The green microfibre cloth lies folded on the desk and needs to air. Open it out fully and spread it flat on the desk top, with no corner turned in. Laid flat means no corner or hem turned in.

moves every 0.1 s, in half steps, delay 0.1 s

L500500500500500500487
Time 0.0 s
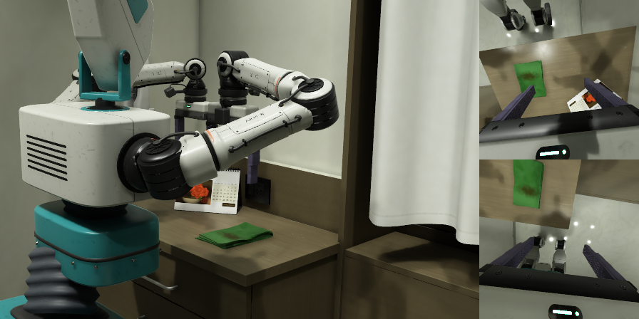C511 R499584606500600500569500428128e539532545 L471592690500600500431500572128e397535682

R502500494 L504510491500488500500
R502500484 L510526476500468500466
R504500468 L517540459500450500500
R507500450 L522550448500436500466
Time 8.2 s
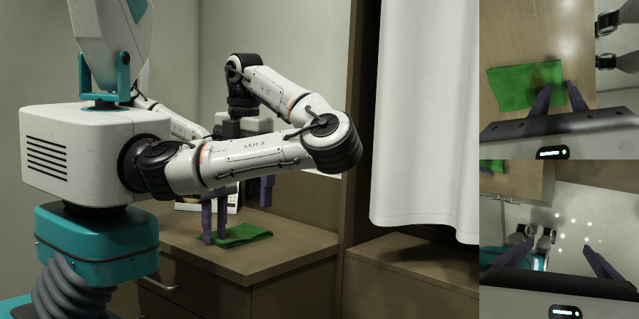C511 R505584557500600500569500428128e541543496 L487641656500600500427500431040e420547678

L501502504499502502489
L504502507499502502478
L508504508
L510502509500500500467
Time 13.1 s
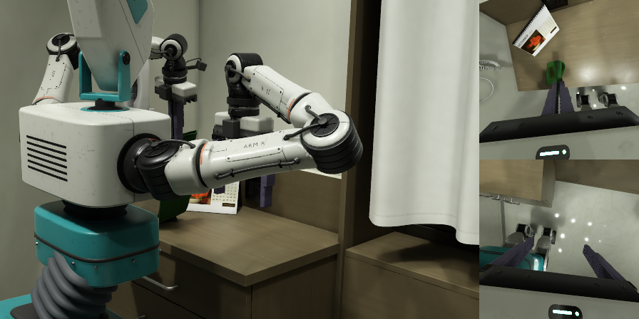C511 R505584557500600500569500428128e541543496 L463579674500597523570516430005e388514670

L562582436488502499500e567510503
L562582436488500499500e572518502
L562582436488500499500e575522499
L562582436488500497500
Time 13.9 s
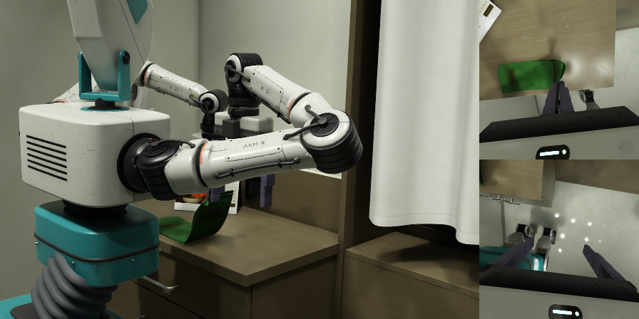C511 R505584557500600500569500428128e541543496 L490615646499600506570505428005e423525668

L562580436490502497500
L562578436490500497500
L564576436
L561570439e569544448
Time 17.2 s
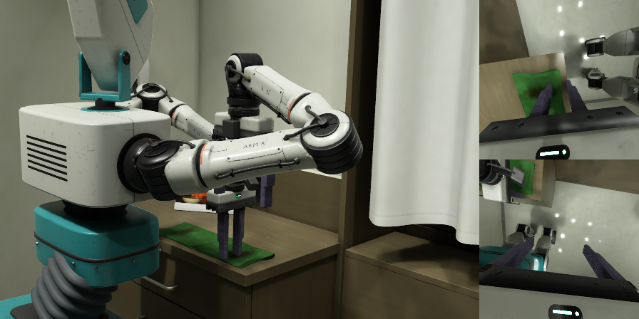C511 R505584557500600500569500428128e541543496 L499638617500600500427500431036e443545661

hold
L501502498
L499506496500498500500
L499508496
L499510498
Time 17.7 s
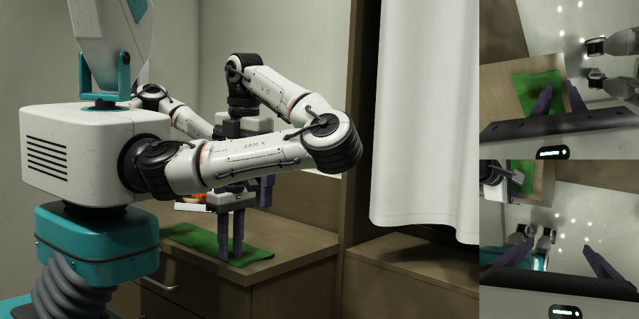C511 R505584557500600500569500428128e541543496 L499639616500600500428500431036e444546660

L500512500
L500512500
L499510502
L499510502
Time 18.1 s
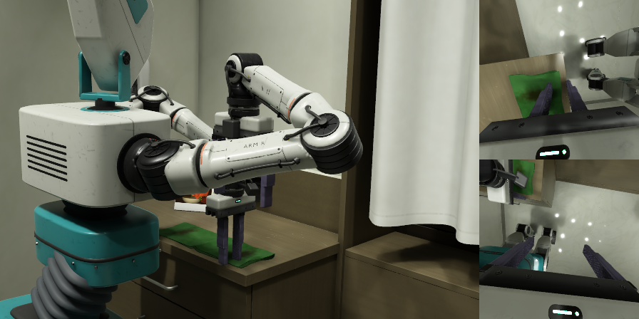C511 R505584557500600500569500428128e541543496 L499641616500600500428500431036e444547660

L499510502
L498514499
L500500500
hold
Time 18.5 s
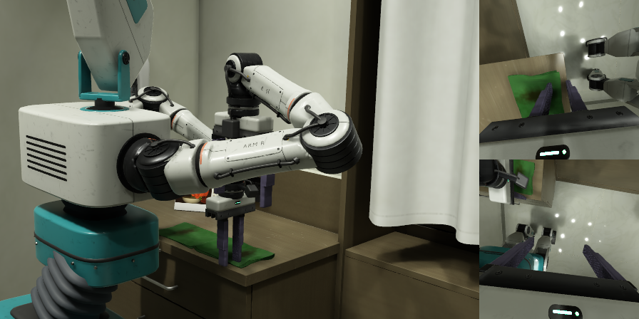C511 R505584556500600500569500428128e541543496 L499642616500600500428500430036e444547660

hold
hold
hold
hold
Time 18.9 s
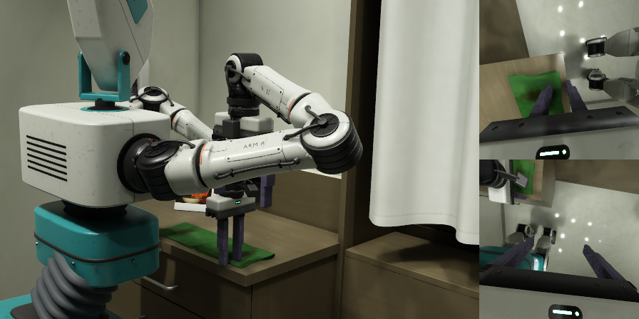C511 R505584557500600500569500428128e541543496 L499642616500600500428500431036e444547660

L498500501
hold
hold
L500500500
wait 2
L503500503500500500490
L507500506500500500480
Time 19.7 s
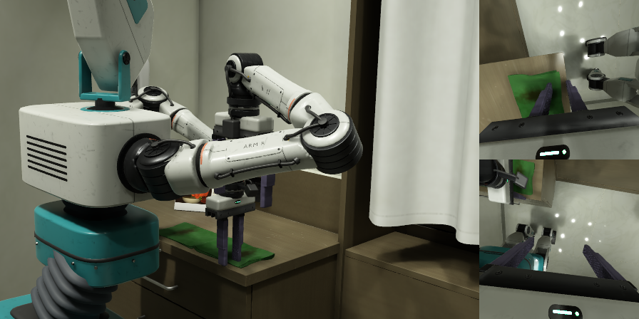C511 R505584557500600500569500428128e541543496 L499641616500600500428500431036e444547660

L508502508
L510502509500500500464
L510500509
L507500506
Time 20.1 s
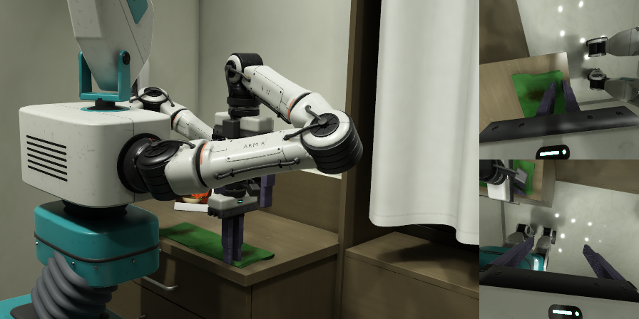C511 R505584557500600500569500428128e541543496 L501641618500600500428500431003e444548660

L503502503
hold
hold
L502498501
L503488503
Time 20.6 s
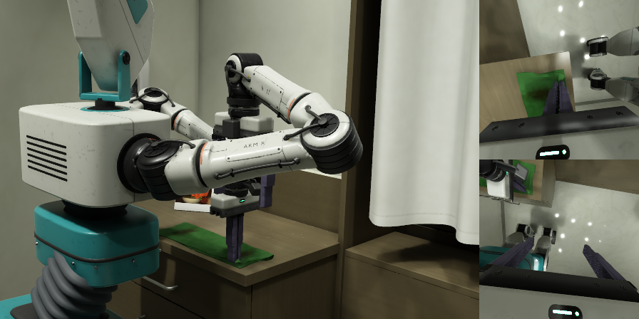C511 R505584557500600500569500428128e541543496 L501641619500600500428500431003e444548660

L507472506
L515456514
L523446523
L530448528
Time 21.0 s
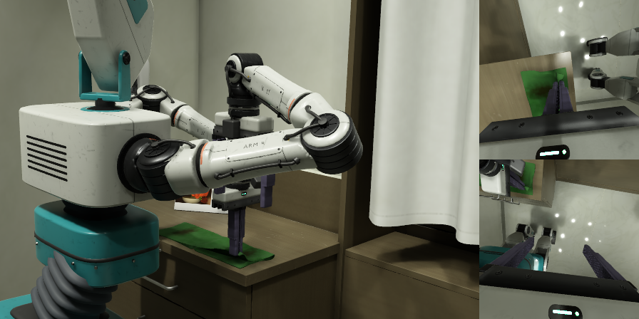C511 R505584557500600500569500428128e541543496 L504634621500600500428500431003e443545660

L530456528
L518474517
hold
L502500501
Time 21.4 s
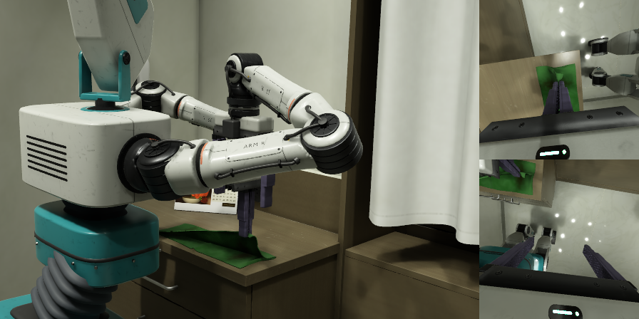C511 R505584557500600500569500428128e541543496 L508626626500600500428499431003e443543660

hold
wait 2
L503498503
L522484518503500497500
L544470536504500493500
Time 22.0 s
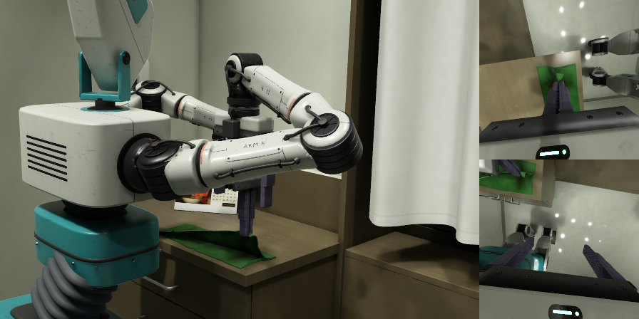C511 R505584557500600500569500428128e541543496 L510626627500600500428500431003e444543659

L566464556504500491500
L579470568504500486500
L585498572504500485500
L585532572506500483500
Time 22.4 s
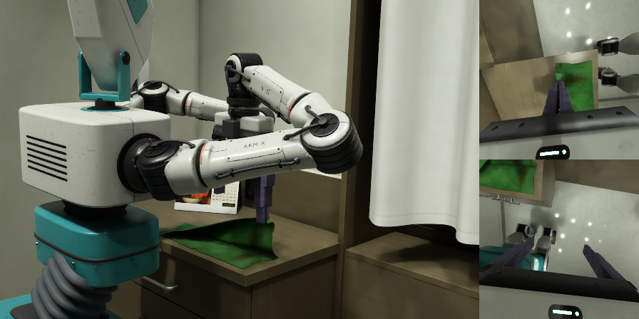C511 R505584557500600500569500428128e541543496 L524619639508600502428507431003e447546656

L575564563508500486500
L561580553505500489500
L544576538
L528560526503500497513
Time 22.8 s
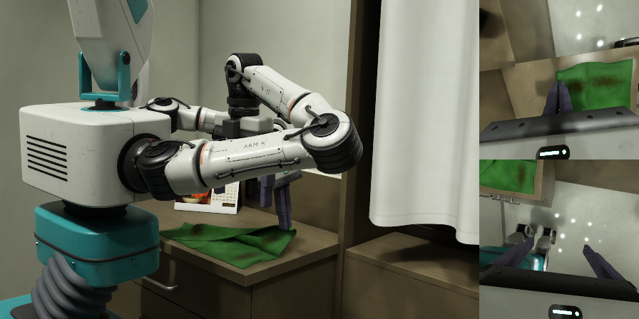C511 R505584557500600500569500428128e541543496 L539633652515599505429514431003e454559648

L515534512
hold
hold
hold
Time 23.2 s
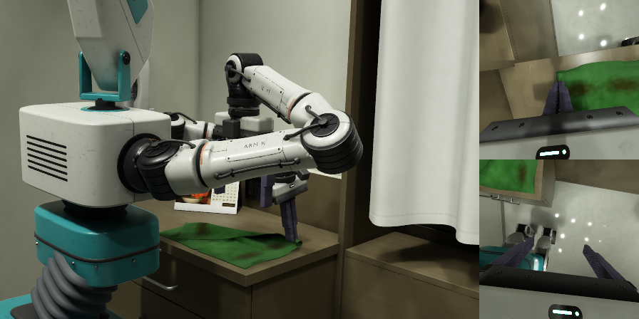C511 R505584557500600500569500428128e541543496 L541639654516599506429515431007e456563645

hold
L500496500
L495478495
L488462489500500500492
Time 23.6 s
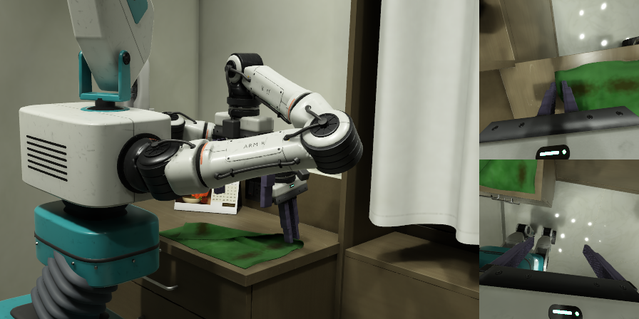C511 R505584557500600500569500428128e541543496 L541638654516598506429516431016e456561646

L483478485
L480508482
L488530489
L497536497
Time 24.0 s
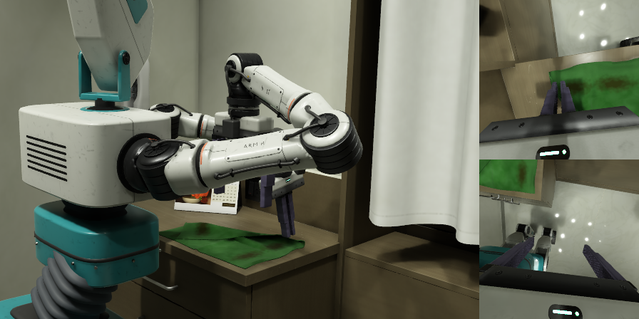C511 R505584557500600500569500428128e541543496 L538636651516598506429516431006e453558651

L502532501
L503520503500500500509
L505508503
L509500506500500500519
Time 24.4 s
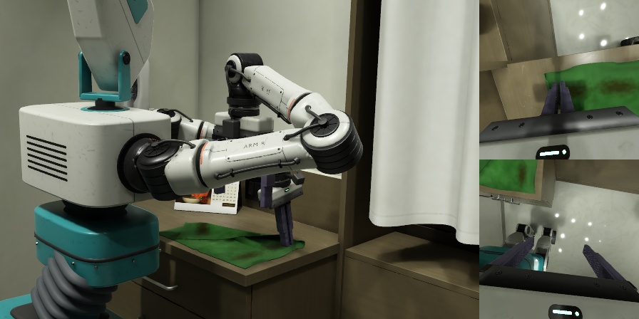C511 R505584557500600500569500428128e541543496 L538642651516598506429516431006e454561650

L510500509
L510500511500500500529
L508502508
L509502506
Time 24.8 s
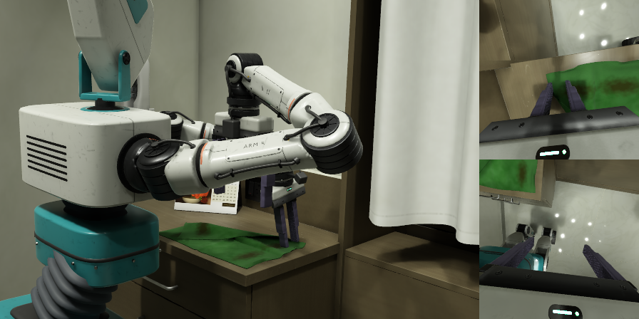C511 R505584557500600500569500428128e541543496 L540641653516599506429516431035e455563646

L507500506
L505498503501500498490
L510488511502500492490
L516478517503500488490
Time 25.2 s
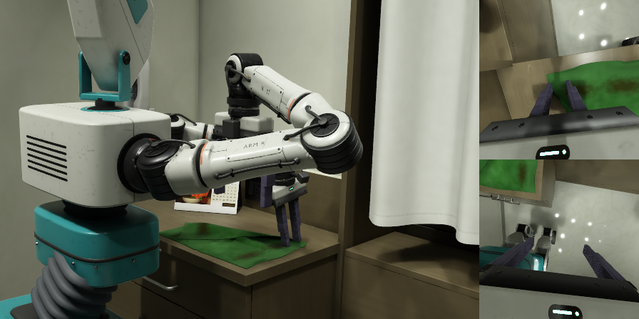C511 R505584557500600500569500428128e541543496 L541641654517598506429516431035e455563646

L520486520504500486490
L518500517505500487491
L515512512
L510518509
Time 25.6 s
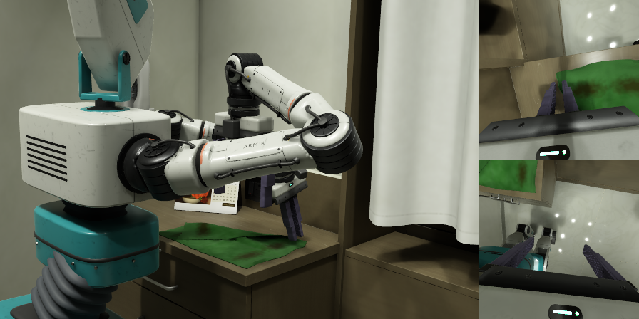C511 R505584557500600500569500428128e541543496 L545639658526596509431525432016e454562649

L505514503
L503506503
hold
L500500500
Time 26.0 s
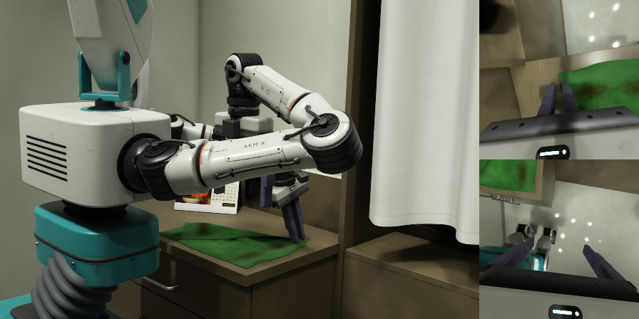C511 R505584557500600500569500428128e541543496 L546641659526596509431525432016e455564647

L499490498
L493478494
L485458488
L478446480e477446531
